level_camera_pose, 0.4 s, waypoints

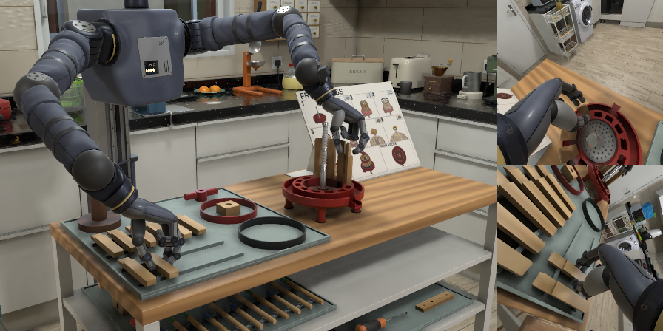R -171 469 993, 15 97 -21, 81 0 59, 18, tips 15 30 124, 24 62 125, 6 63 125, -10 40 64, -21 39 58. L 251 338 1374, -5 93 -37, -100 -7 -5, 26, tips 16 -26 125, 23 -68 125, 5 -67 124, -10 -40 66, -21 -39 59. Base. Camera 499, 0 27 96, 100 0 0
R457617498515597479581500559018t500500500i500500500m500500500r500500500l500500500 L563585593495593463400493495026t500500500i500500500m500500500r500500500l500500500 B500500500

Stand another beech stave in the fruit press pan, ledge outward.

R457614499515597479581500559003t501513497i499493498m500495498r500500496l501500496 L563582594495593463400492495026t500501500i500501500
